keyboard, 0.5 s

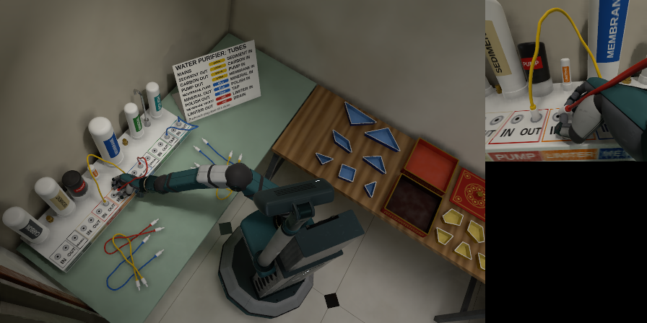R -368 1520 594, -64 66 -39, -61 -12 79, 5, tips 17 32 107, 18 60 108, 6 43 74. Base. Camera 1580, 10 89 45, 99 -11 0

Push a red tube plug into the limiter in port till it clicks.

> x5 thumb 2 17 -9 index 3 -15 -10 middle 0 0 -3
